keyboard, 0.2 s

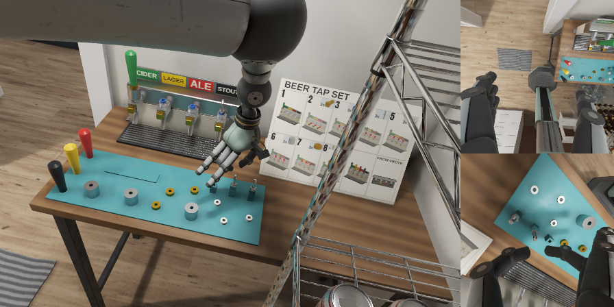R 84 564 583, -4 100 -4, -82 -5 -57, 20, tips 0 -20 129, 23 98 134, 0 19 130, -23 101 131. L -572 127 759, 0 100 0, 98 0 -17, 126, tips 0 76 145, 23 -74 147, 0 -74 147, -23 -74 147. Base. Camera 671, 8 66 75, 99 -12 0

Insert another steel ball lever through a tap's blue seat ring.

R> d1 f14 s3 index 0 -1 1 L> w1
